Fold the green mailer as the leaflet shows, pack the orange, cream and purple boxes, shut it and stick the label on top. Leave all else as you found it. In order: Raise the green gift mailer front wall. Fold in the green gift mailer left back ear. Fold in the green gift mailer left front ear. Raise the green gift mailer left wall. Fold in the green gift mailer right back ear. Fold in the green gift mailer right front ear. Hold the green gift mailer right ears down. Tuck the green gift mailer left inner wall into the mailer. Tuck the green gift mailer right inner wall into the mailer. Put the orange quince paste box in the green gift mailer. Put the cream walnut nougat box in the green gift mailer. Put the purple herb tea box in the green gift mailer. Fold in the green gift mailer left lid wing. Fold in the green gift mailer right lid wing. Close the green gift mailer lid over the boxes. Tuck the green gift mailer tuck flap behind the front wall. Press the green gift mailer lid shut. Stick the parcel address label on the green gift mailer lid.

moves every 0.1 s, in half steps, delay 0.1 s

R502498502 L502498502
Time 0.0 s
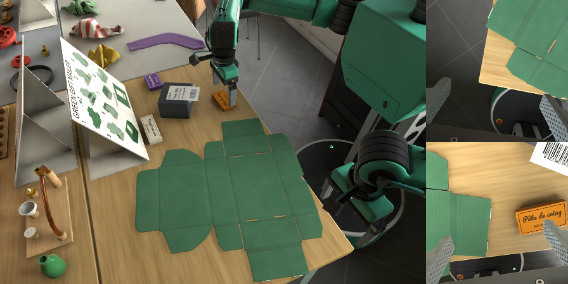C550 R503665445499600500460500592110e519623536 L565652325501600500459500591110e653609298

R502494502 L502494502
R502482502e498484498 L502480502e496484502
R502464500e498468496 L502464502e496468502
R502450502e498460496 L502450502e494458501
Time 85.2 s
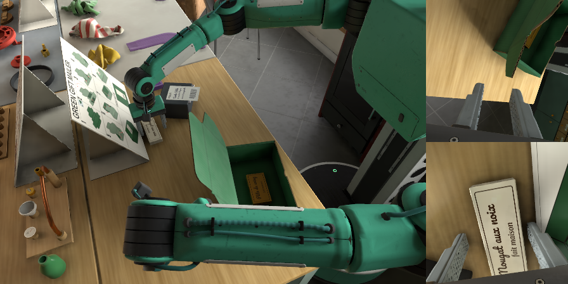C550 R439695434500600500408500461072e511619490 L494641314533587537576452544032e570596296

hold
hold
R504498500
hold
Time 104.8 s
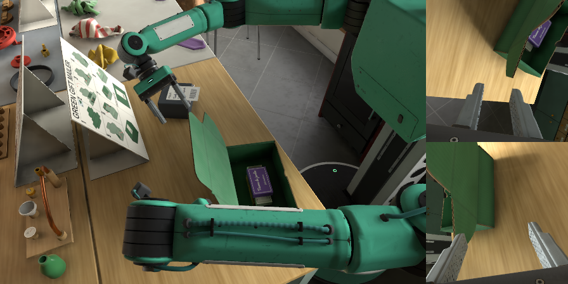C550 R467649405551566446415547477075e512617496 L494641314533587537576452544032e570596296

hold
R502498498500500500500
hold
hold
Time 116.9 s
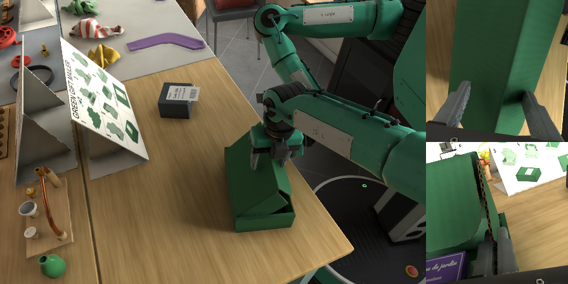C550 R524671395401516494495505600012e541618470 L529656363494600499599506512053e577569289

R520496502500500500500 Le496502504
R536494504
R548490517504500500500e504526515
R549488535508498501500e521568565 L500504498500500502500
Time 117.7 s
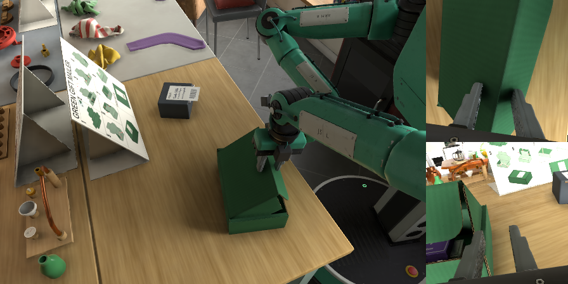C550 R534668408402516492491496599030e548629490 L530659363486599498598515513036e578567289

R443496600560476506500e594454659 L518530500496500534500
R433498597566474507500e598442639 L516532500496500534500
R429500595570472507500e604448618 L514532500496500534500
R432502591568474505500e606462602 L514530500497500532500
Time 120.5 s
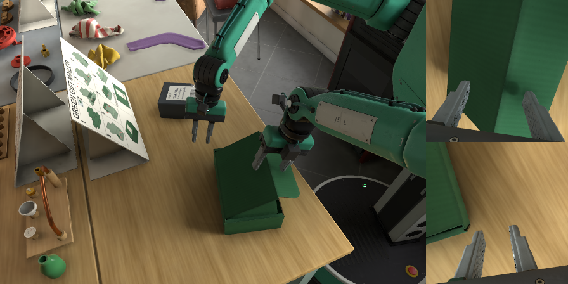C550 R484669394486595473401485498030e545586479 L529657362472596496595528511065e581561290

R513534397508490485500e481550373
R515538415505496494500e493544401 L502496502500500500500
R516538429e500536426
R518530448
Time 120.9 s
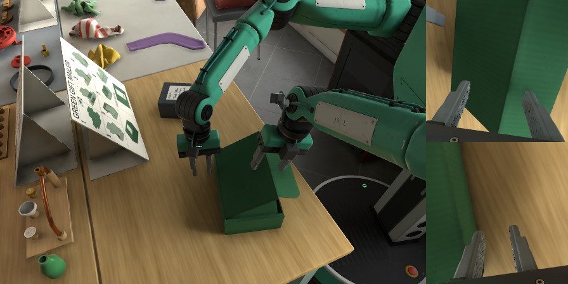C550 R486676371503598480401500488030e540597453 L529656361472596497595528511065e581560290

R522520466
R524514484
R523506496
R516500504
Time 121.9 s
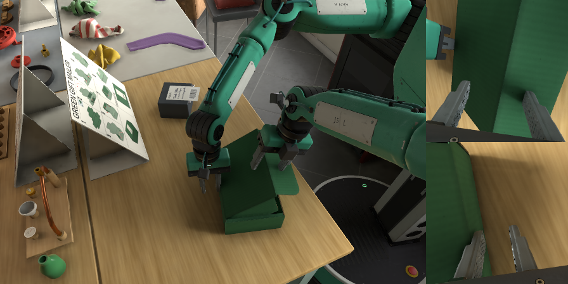C550 R491682363502598480401500488030e540599447 L529656361473596497595528511065e581560290

hold
hold
L514492503499500508500
L524490505499500514500
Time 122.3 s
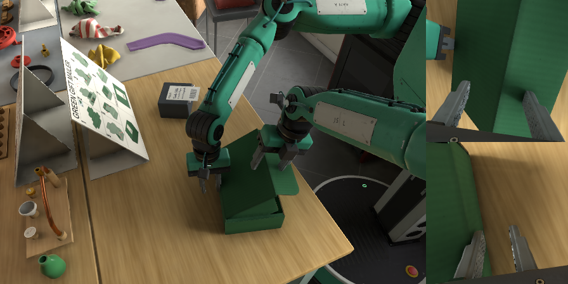C550 R491682363502598480401500488030e540599447 L529656361472596497595528511065e581560290

L522500502499500512500e507486507
L512514501
L496524502500500498500
L482526500501500494500
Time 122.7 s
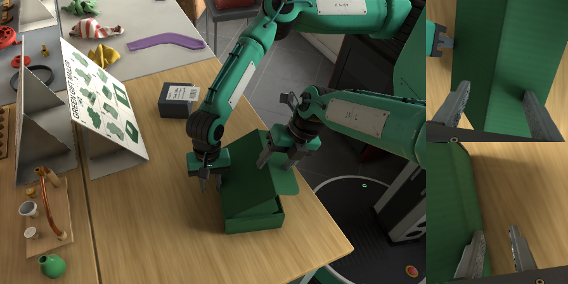C550 R491682363502598480401500488030e540599447 L532657362466594496593534511065e583558291

L472520497501500492500
L468512497501500492500
R504500500 L466506496501500492500
L470502497501500494500
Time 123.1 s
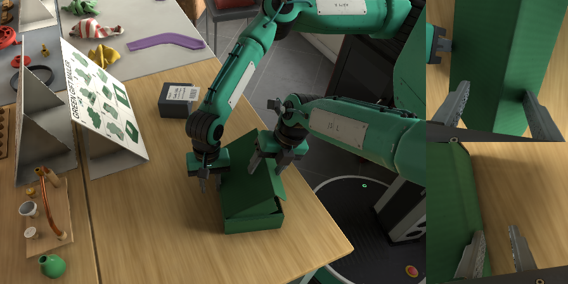C550 R491682363502598480401500488030e540599447 L526661361472596496595528511066e579563291

L480500498
hold
hold
hold
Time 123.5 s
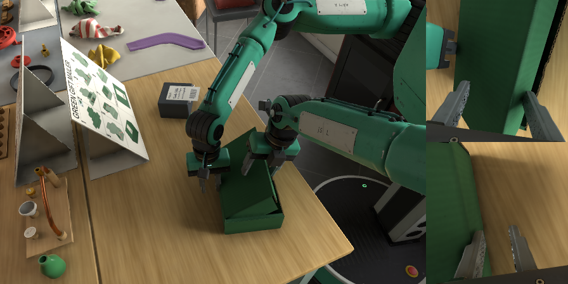C550 R491682363502598480401500488029e540599447 L523661361475597497596525511065e578565291

L500502500500500502469
L500506500500500504500
L502508500e497500506
L502508500499500506500
L506514501499500512500
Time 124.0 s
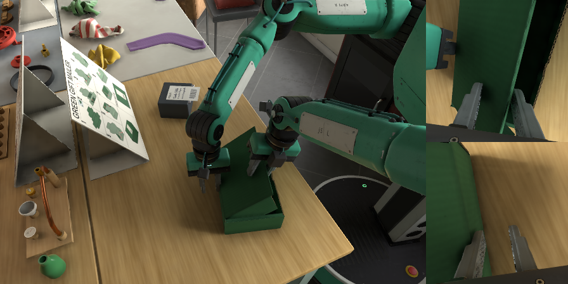C550 R491682363502598480401500488029e540599447 L523662361474596497596527511036e578565291

L510520501498500518500
L510524501497500524500e492512501
L510526501497498526500e487528495
L510526501497498528500e484532496
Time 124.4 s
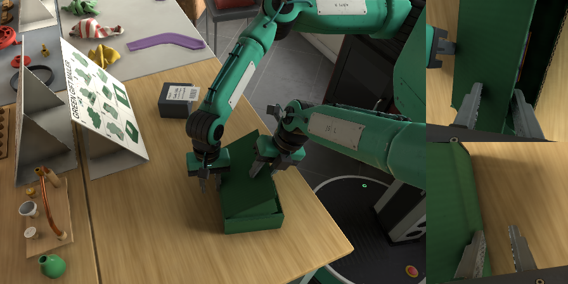C550 R491682363502598480401500488029e540599447 L525665361462593495592538510035e578564292

L510526501497500526500e485524506
L508526501497500524500
L506522501498500520500
hold
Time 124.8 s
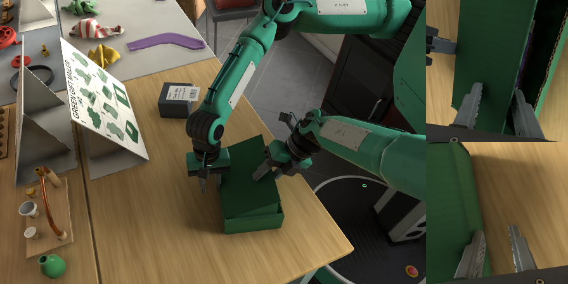C550 R491682363502598480401500488029e540599447 L527670361446584493583555510036e575569293

L502506500500500504500
L500502500
hold
hold
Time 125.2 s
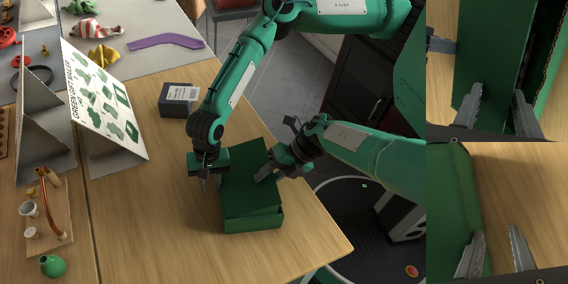C550 R491682363502598480401500488030e540599447 L527672361441581493580559509036e574571294

L508504501501500494522
L514506501501500488500
L512502501503500476500e502518478
R504496502 L508496501504500464500e505522470
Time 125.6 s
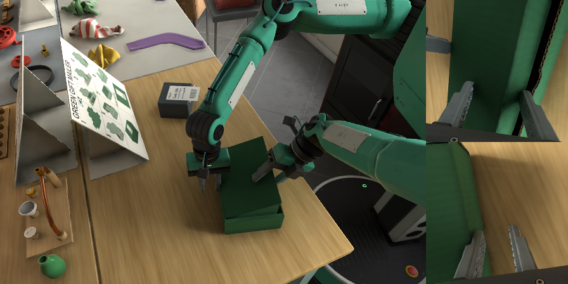C550 R491682363502598480401500488030e540599447 L528673361445583493582556510057e574571293

R497486514 L508496501504500458500
R489474531 L508496501504500458500
R480456552e502476536 L510504503504500460500
R480448570500500504500e502466553 L510512503506500464500
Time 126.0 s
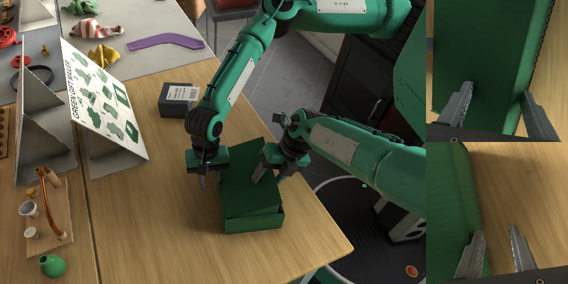C550 R490680366502598480401500488030e540598450 L530672361469595496594531511058e575573289

R490450591498500516500e510450592 L510516503505500468500
R506460613497502528500e521440623 L508516501503500470500
R520466629494504538500e537432641 L508516503503500474500
R529474638493504544500e552452656 L506516501502500478500
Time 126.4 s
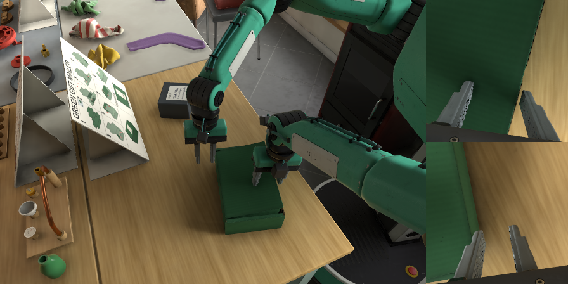C550 R488670384491597478401489489030e543587469 L531674362492600499599508512058e573578288

R531480638495502548500e559494665 L504516500501500486500
R528484636495502550500e567526662 L502516500
R518492635492502551500e577558659 L502510500500500498500
R510500634492504551500e587574648
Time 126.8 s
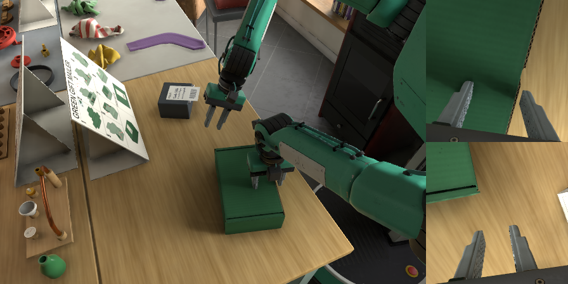C550 R493666413459587474411456493030e556582504 L531678362503600500599497512057e571583289

R504506633494504554500
R500508631494504556500
R499508625494504554500
R500508617495504548500
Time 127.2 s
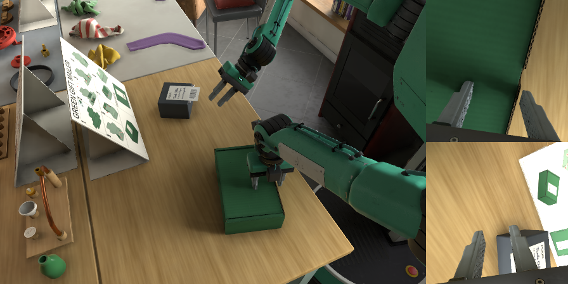C550 R494667441429564472434425498030e576599533 L531678362503600500599497512058e571583289

R502506597496502542500
R500504576496502534500 L502502498
R500502556499502524500
R500498536500500516500
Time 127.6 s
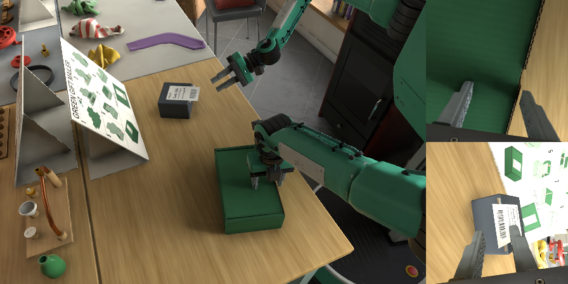C550 R494668462412539471459409503030e596612546 L531678362503600500599497512058e571583289

R502498518499500510500
hold
hold
hold
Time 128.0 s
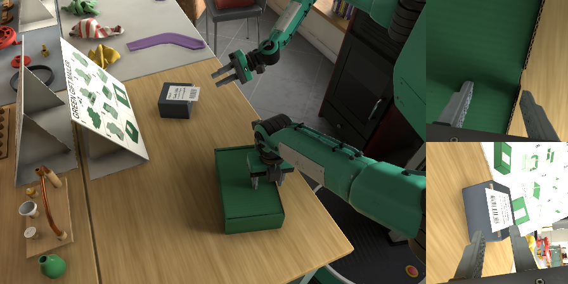C550 R494669468410532471466406504030e600614548 L531678362503600500599497512058e571583289

hold
hold
R500498496
hold
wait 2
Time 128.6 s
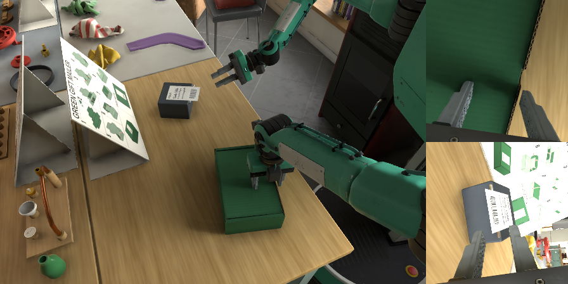C550 R494669467410532471466406504030e599614548 L531678362503600500599497512057e571583289

R487506491
R470516483e456502479
R458522477
R456522477
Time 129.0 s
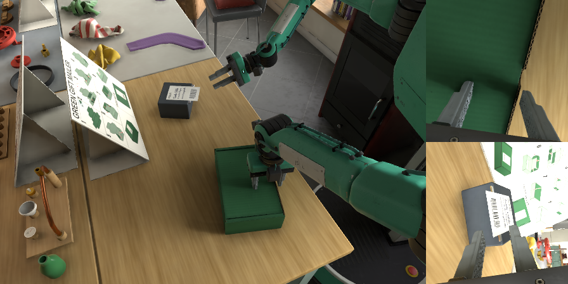C550 R491670466410532471466406504030e595614546 L531678362503600500599497512058e571583289

R460518480
R464514482
R465510484
R471508487
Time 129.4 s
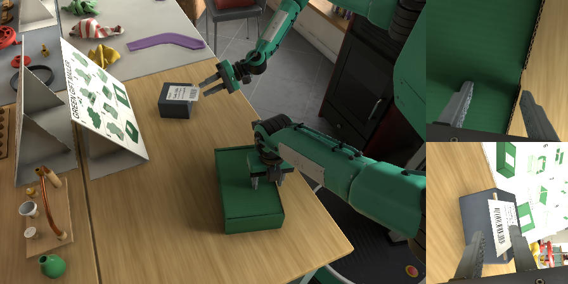C550 R482675462410532471466406504030e586616541 L531678362503600500599497512058e571583289

R485502490
R496500496
hold
hold
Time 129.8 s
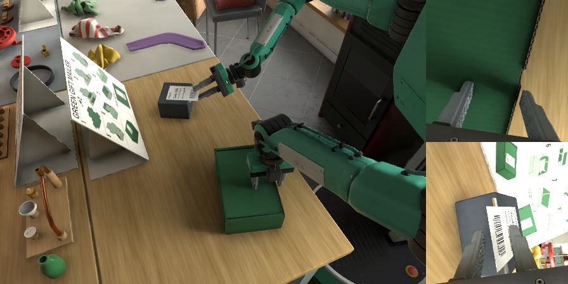C550 R478676460410532471466406504030e583617538 L531678362503600500599497512058e571583289

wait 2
R502496498500500500470 L502484498
L500466498
L493446491502500500500
L482438482504500500500
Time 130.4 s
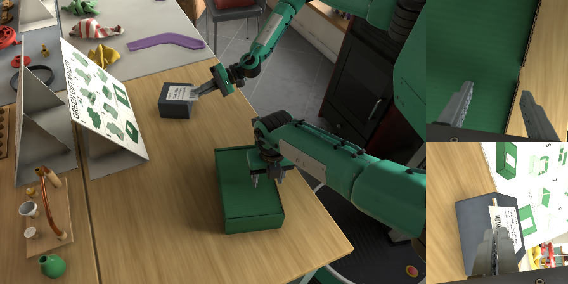C550 R477675460409531471467406504002e583617538 L531674362503600501599497512058e572582288

L461444470510500503500e519490474
Re494496495 L444456460513500505500e519500470
L440464457513500505500
L446468460512500505500
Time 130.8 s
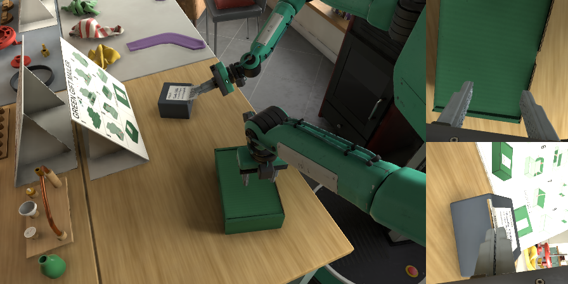C550 R477675460409530472468405504000e583617538 L522663355500600508599499512058e576579283

L461476472510500503500
L474484481506500503500
L487492491
L496496496
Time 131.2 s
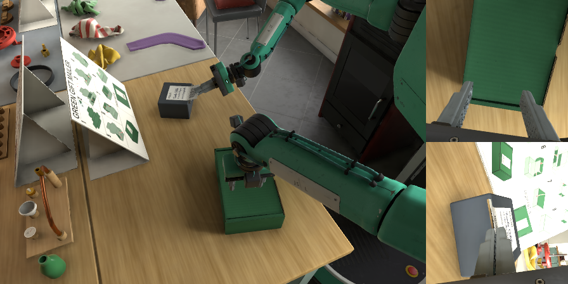C550 R477675460409529472468405504000e583617538 L514659350499599514599500512058e578582278

hold
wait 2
R510496499
R516480498
R523454496
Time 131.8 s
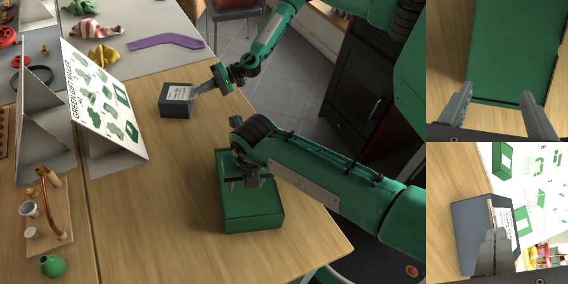C550 R477674460409530471468405504000e583617538 L514659350498599513599500512058e578582278

R521430496
R518416486500498498500
R523416470500496500500e508460505 Le496504504
R549442441500492500500e498474498
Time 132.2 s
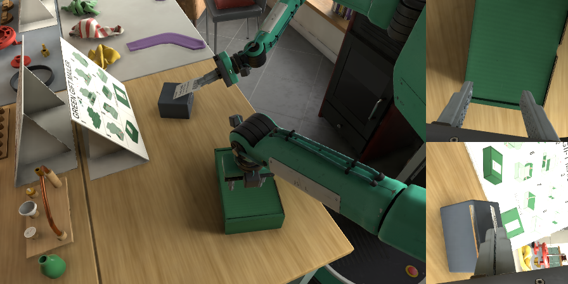C550 R481662459410532471466406504000e587611541 L514658350498599513599500511058e578582278

R574470411500488500500e485488490 Le498500504
R588490395502486500500e472500483
R590492391500484500500e463504474
R590498393500486500500e455506471
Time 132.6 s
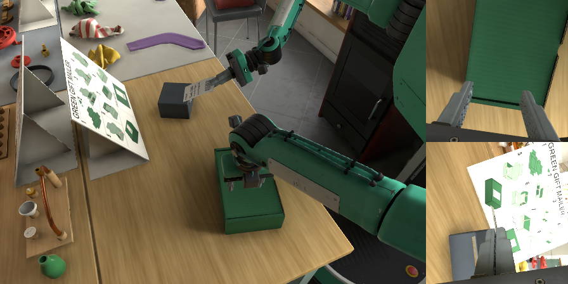C550 R495654443412532464466406501000e585607540 L514658350498599513599500512058e578581278

R588496393500486502500e444508458
R581496386500488502500e426506440
R571500383500490500500e412508422
R558500373500492500500e402512399
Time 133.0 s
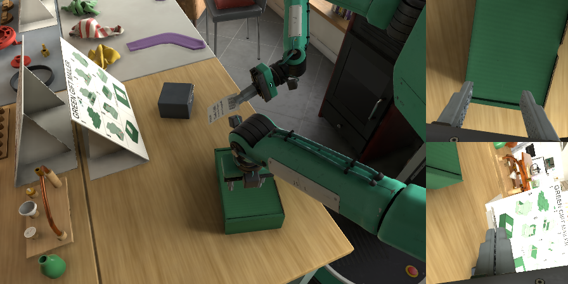C550 R513654420416531456466406497000e574608531 L514659350498599513599500512058e578581278

R544502370e400520381
R534506373500498500500e408518367
R529508378e422520365
R523516396e443526379
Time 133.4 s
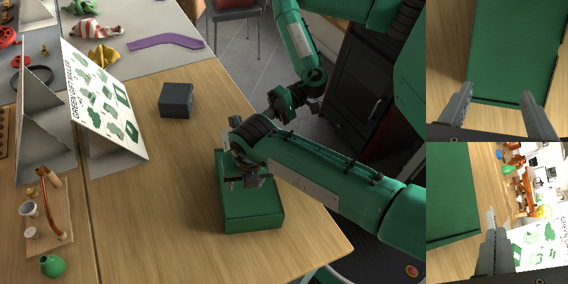C550 R522655394418532453466406496000e554611507 L514659350498599513599500512058e578581278

R517522417
R512524443
R508516463
R506508481
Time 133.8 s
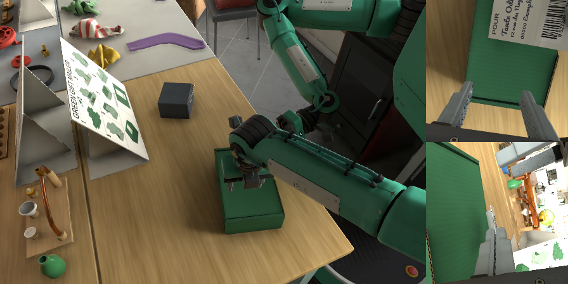C550 R526659376418532453466406496000e544617487 L514659350498599513599500511058e578581278

R503502494
hold
hold
hold
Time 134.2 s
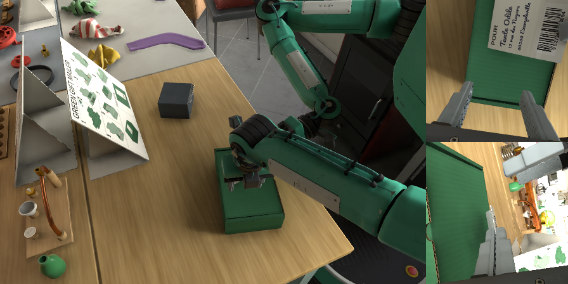C550 R526661373418532453466406496000e544619484 L514659350498599513599500512058e578581278

hold
R502498502
R504498504
hold
hold
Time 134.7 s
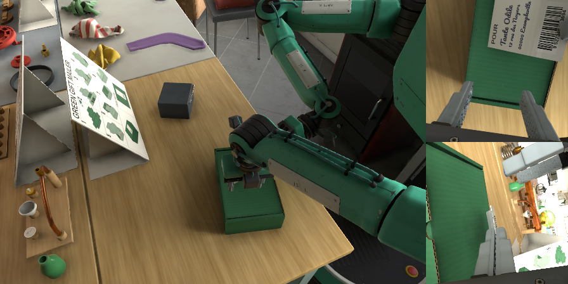C550 R526661373418532453466406496000e544619484 L514659350498599513599500512058e578581278

hold
R494506499 L502498500500500500460
R488514499 L502500504500500500460
R496522500 L498506518498500500465
R508528501e501516494 L494514536494500499500
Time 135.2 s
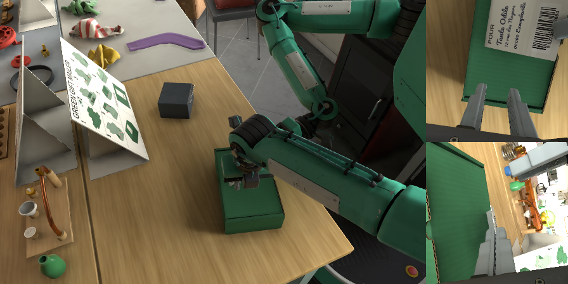C550 R525663373418532453466406496000e544620484 L514659350499599513599500512015e578581278

R514530503e501516494 L490522555490500499500
R512528503 L487526565488500499500
R512526501 L487528569488500501500e459508580
R510522501 L489526565490500501500e463510579
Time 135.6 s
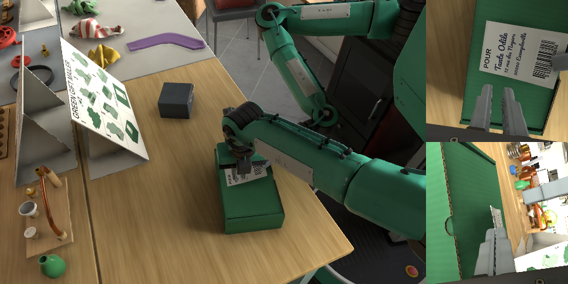C550 R527669374418532453466406496000e544623483 L511664362500600506599499511013e571582290

R508512501 L492534553492500499500e468518569
R504504500 L494542536492500499500
L496542520
L499536506
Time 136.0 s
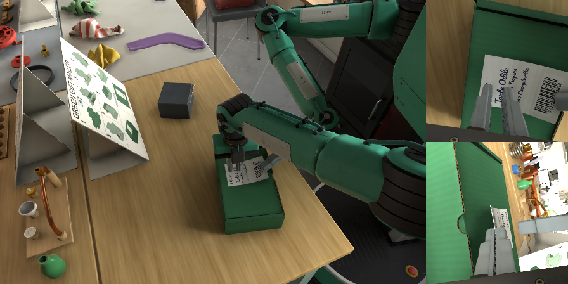C550 R528672374418532453466406496000e544626483 L509672372500600500599500511013e565585303

L502532498
L502524498
L502514500
hold
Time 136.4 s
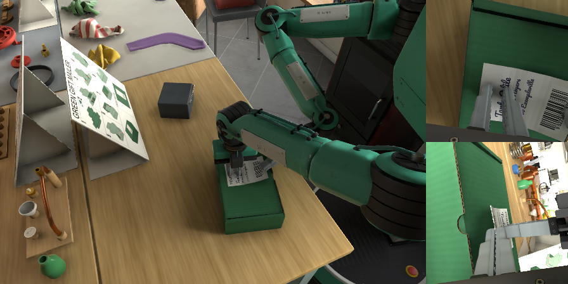C550 R528672374418531453466406496000e545626483 L509678372500600500599500511013e564589305

hold
R502498500500500500513
hold
hold
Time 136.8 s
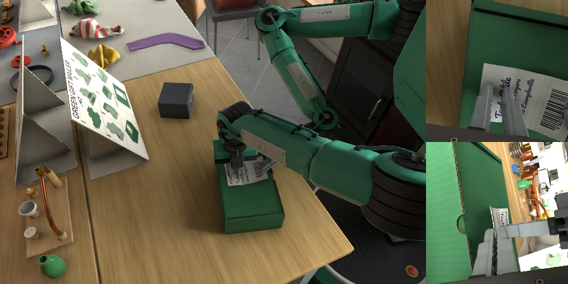C550 R527672374418531453466406497013e545626483 L508678372500600500599500511012e563589305

hold
hold
hold
R510498505
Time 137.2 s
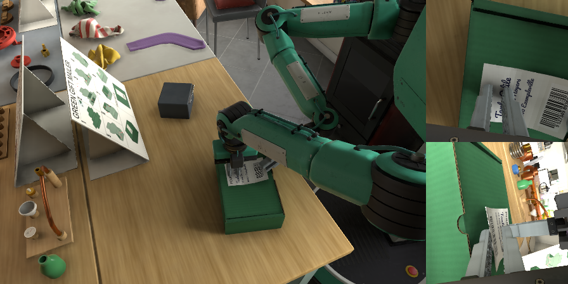C550 R528672374418531453466406497013e545626483 L509678372500600500599500511012e563589305

R525496513
R538494524502500498500
R541490535507502495500
R523482549513504487500e505464533
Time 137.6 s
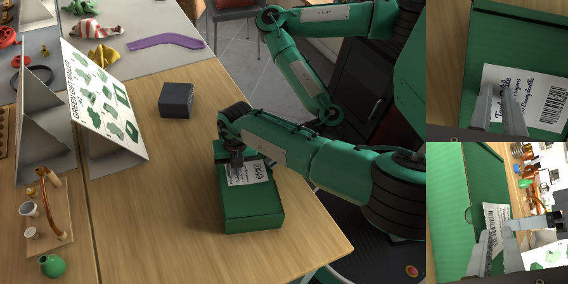C550 R533671377418533453465406495013e545627485 L509678372500600500599500511012e563589305

R493474564522506478500e509432549
R472466575527510471500e514404558 L504496500
R465462581530514465500e522402561 L504478500e498502502
R461458584527518459500e528408561 L510468499e504482498
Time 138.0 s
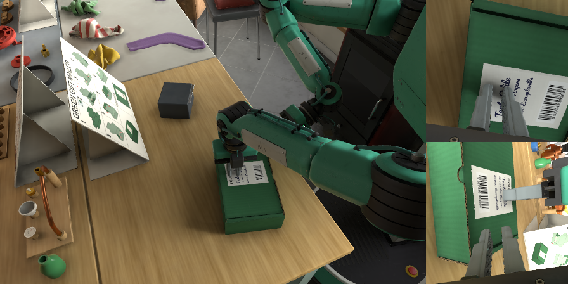C550 R531666391423553465450415483013e547614494 L509677372500600500599500511013e564589305

R463456586521526454500e534420558 L526470501e507474493
R465458581515528455500e531434548 L538484502e507480491
R470466569510526461500 L546502505e505494488
R474472552507522469500 L536518502e501504494
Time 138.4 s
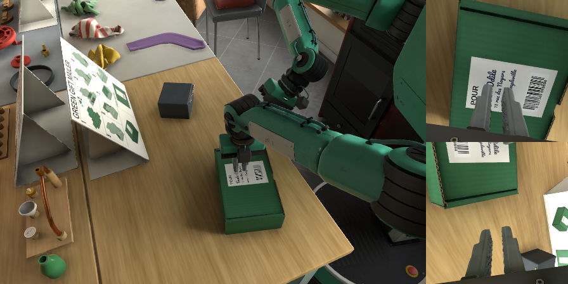C550 R523657409439578486424437484013e553597506 L514673373500600500599500511013e565585303

R484480537507516477500 L520534500e496516500
R492488521505510487500 L506534499
hold
L502496498
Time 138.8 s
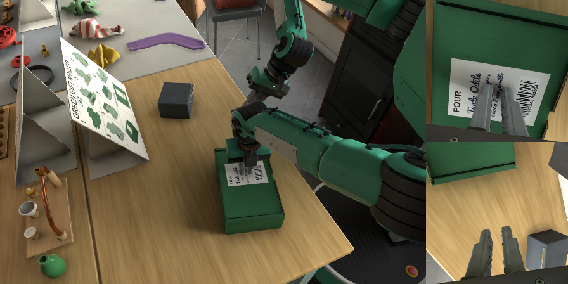C550 R519654416450587494414450490013e557592510 L517678373500600500599500511012e565586302

R502500498500500500500 L502478498
L510466499
L526468503
L540484504
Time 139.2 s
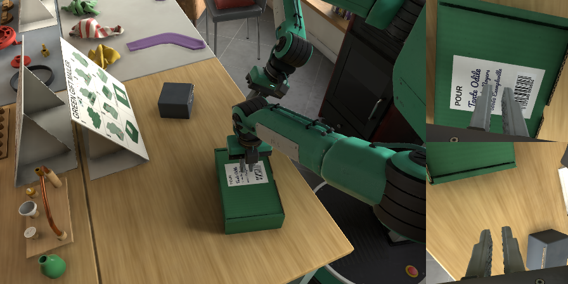C550 R519654416451587494414450490013e557592510 L518674373500600500599500511013e566584301

L546500503e504490496
L536520502e500502498
L518536500e494518503
L506536499e491524505
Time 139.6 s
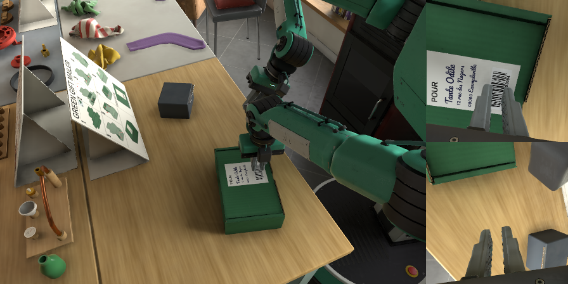C550 R520654416450587494414450490013e557592510 L526676374500600500599500511013e567582300

Le496512504
L504498500
L502480498
L502460498
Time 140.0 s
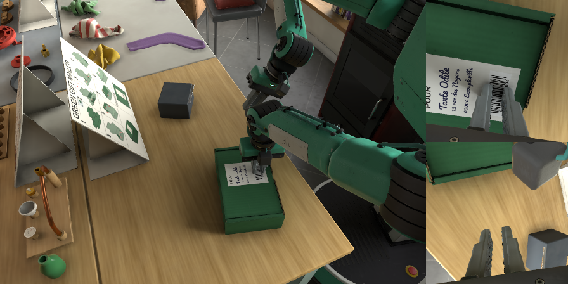C550 R520654416450587494414450490013e556592510 L526678374500600500599500511013e566583300

L502446498
L504454500
R502498500
hold
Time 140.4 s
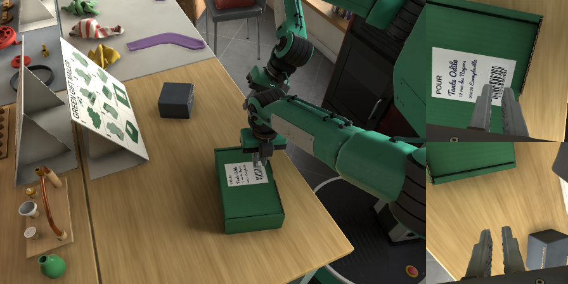C550 R520654415450587494414450490013e557592510 L526669374500600500599500511013e568579299

hold
L502498498
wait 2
L502496496
R502498496
